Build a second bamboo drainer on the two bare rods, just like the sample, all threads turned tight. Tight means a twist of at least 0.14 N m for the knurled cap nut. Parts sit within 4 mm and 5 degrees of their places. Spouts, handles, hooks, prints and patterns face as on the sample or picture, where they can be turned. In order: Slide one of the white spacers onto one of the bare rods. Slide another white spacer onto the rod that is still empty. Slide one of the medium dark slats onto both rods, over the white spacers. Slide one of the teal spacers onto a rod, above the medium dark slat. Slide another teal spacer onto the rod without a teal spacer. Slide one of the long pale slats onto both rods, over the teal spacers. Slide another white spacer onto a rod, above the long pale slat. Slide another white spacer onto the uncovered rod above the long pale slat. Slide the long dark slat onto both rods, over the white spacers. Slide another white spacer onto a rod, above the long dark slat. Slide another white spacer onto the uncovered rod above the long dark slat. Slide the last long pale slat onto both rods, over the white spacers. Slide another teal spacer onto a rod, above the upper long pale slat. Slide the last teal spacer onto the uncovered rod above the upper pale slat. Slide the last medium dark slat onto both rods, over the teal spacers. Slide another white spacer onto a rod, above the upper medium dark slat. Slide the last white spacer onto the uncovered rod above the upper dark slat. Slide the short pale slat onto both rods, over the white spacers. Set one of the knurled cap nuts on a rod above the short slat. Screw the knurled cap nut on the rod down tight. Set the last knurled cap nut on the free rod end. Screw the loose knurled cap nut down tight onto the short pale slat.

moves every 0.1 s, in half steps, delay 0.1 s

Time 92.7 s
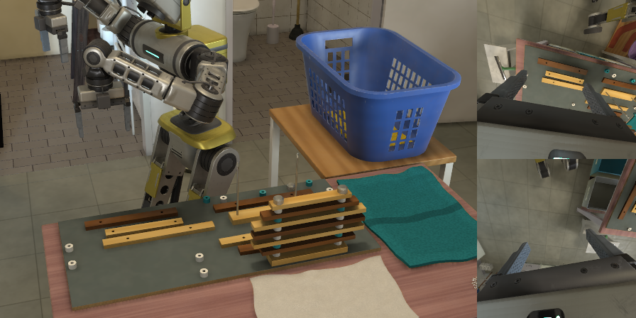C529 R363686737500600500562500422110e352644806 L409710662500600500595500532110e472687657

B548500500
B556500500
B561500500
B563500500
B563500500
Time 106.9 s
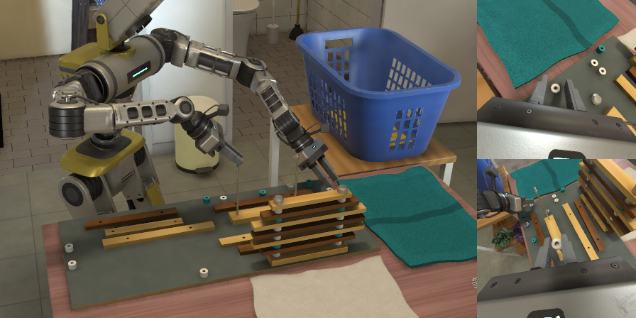C529 R500728657571570506509500400019e400678617 L568765693562569463449500414033e509715780

R500578500e516532498 L500500500
R500588500e514542495
R500588500e515548497
R500586500e513548498
R498584501e516548501
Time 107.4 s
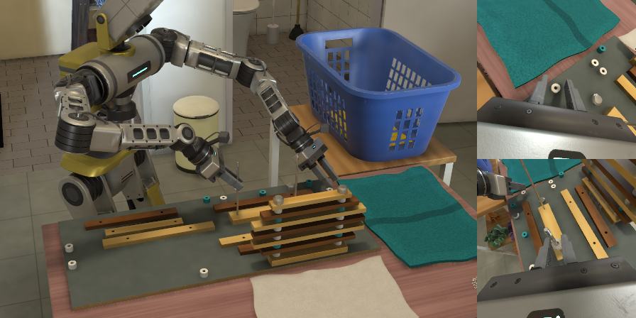C529 R500750657571570507509500400019e405690616 L568765693562569463449500414033e509715780

R497572500e511542502 Le500502500
R498556501e508536501 Le501494502
R500538500e503524500
R502520499e504514502
R502508499e500506500
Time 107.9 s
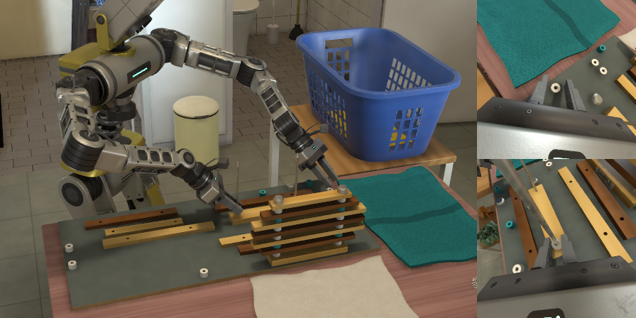C529 R500766657572570507509500400019e407698616 L568765693562569463449501414033e509714780

R500504500500500500512e500502500
hold
hold
hold
hold
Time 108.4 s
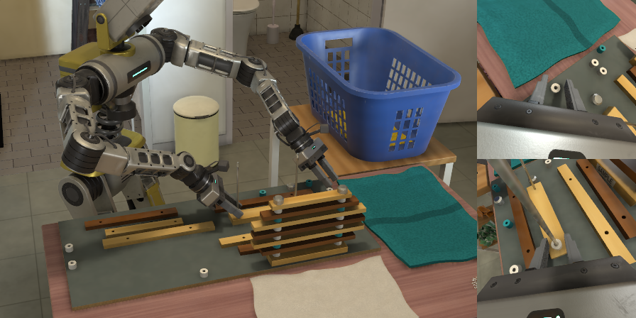C529 R500767657571570507509500400031e407699616 L568765693562569463449500414033e509714780

hold
R487496499
R476492498
R469486488
R472484479500498503500
R484486462499494506500
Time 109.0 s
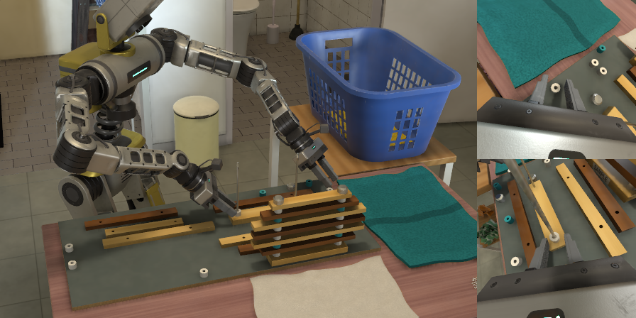C529 R494764655571570507509500400031e400697615 L568765693562569463449500414033e509714780

R500490446499492508504e492454499 Le500502500
R514492438499492508500e507446502
R524494438499492508500e523446508
R527494438499492508500e530456510
R528494437499492508500e523476508
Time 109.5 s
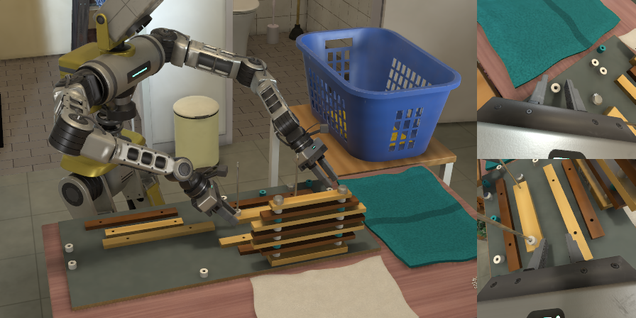C529 R497762641566575511516500401035e401687615 L568765693562569463449501414033e509714780

R530496436499492508500e514510502
R527500438497492510500e512532499
R523506443499492508500 L500500500
R522512452500492507500
R513518471499494506500
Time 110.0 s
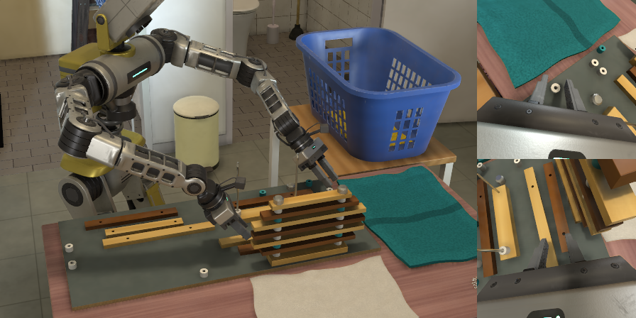C529 R505763623558580515524500403035e407691616 L568765693562569463449501414033e509714780

R504518489
R500512497
R500506500
hold
hold
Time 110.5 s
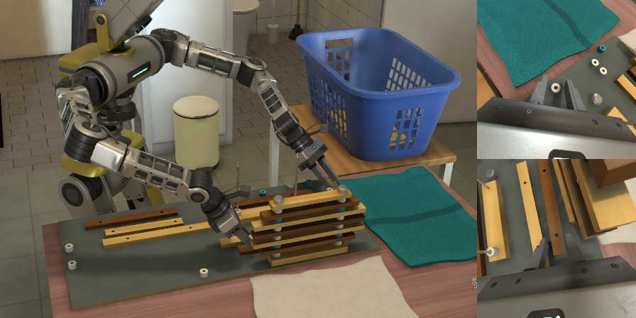C529 R506766622557581515525500403035e408693617 L568765693562569463449500414033e509714780

hold
L499510498498500501500
L498520497
L498526497
L498528497
L497520500
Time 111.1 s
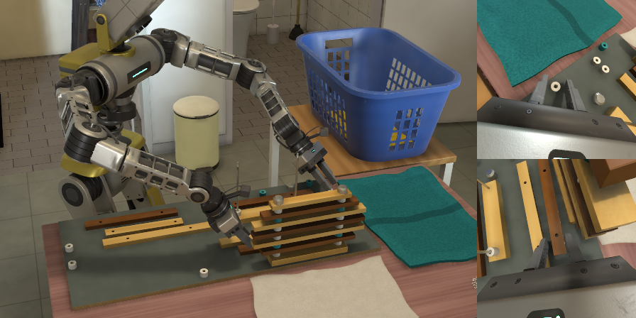C529 R506766622557581515525500403035e408693617 L567770692562569463449500414033e508717779

L498510501500500500481
hold
L500500500
hold
L500500500500500500494
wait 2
L502488499
L499474498502500499500
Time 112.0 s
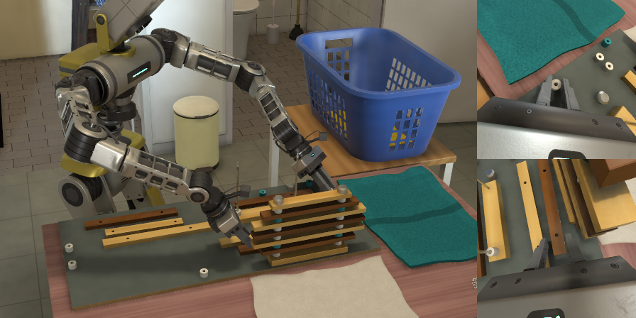C529 R506766622557581515525500403035e408693617 L567771692562569463449500414018e508717779

L492452496502502499500
L480434490500506500500
L460424482500508500500e512458509
L443420477500510500500e511456504
L433420470501512502500
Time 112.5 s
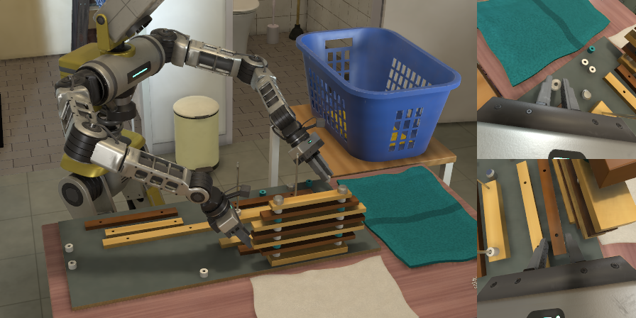C529 R506765622557581515525500403035e408692617 L561755689561569461445501417018e511708781

L429424468501512502500
L426424467500510500500
L427424469500510500500
L432428468500512500500
L442434468500510500500
